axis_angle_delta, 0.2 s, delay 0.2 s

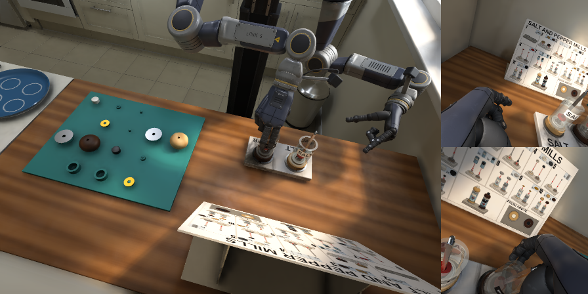R 505 130 967, 0 5 -100, 97 -26 -1, 53, tips 15 12 125, 24 80 125, 6 81 125, -10 43 56, -22 41 51. L 403 391 950, 30 -81 -50, -94 -34 0, 72, tips 15 12 123, 15 -106 124, 6 -44 74, -10 -40 66, -22 -39 59. Base. Camera 928 48 1463, -57 -8 -82, -24 97 7

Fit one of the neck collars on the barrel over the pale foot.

right position: 0.0 0.0 0.0; gripper: 6.5; thumb: 0.0 -0.6 0.0; index: -0.1 0.8 0.0; middle: 0.0 0.6 0.0; ring: 0.0 -0.2 0.6; little: 0.1 -0.2 0.7
left position: 0.0 0.0 0.0; rotation: 1.00 0.04 -0.04 0.1; gripper: 7.2; thumb: 0.0 0.0 0.0; index: 0.0 0.0 0.0; middle: 0.0 0.0 0.0; ring: 0.0 0.0 0.0; little: 0.0 0.0 0.1
base: 0.0 0.0 0.0
